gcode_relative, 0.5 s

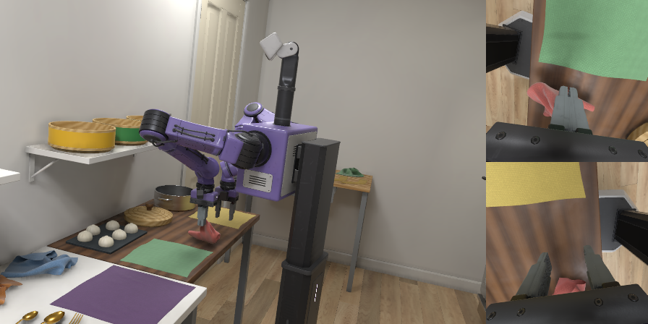R 299 -103 873, 0 0 -100, -99 -17 0, 51. L 279 115 902, 0 0 -100, 99 17 0, 2. Base. Camera -567 1549 1457, 43 -88 -18, -88 -45 11

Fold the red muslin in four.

T2 G91 G1 X2.6 Y7.6 Z5.7 A0.0 B0.0 C0.0 S1.0
